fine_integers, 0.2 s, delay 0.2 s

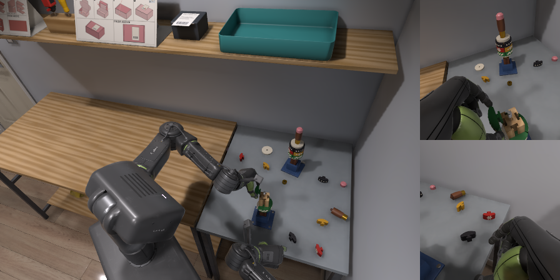R 406 -41 854, 42 38 -83, 67 -75 0, 36, tips 15 12 125, 15 82 126, 6 43 74, -10 41 66, -22 39 59. L 469 126 976, 25 -28 -93, -75 -66 0, 28, tips 15 -17 124, 15 -75 126, 6 -44 72, -10 -40 64, -21 -39 58. Base. Camera 67 -324 1889, 32 62 -72, 82 -56 -11
40594,-4060,85433,-26295,-10018,-8127,3586,1486,1169,12476,1484,8177,12584,628,4333,7436,-1027,4055,6564,-2185,3911,5925,46894,12586,97624,26772,-12085,5194,2764,1495,-1662,12411,1498,-7490,12580,633,-4361,7228,-968,-4029,6405,-2148,-3938,5844,0,0,0

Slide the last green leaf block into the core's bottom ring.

40602,-4067,85416,-26291,-10012,-8120,3627,1497,1176,12478,1487,8258,12584,629,4334,7447,-1030,4060,6573,-2088,3908,5893,46950,12232,96628,26990,-11602,5525,2492,1493,-1904,12416,1504,-7313,12566,629,-4361,7219,-970,-4032,6383,-2130,-3939,5843,-4,-3,-1
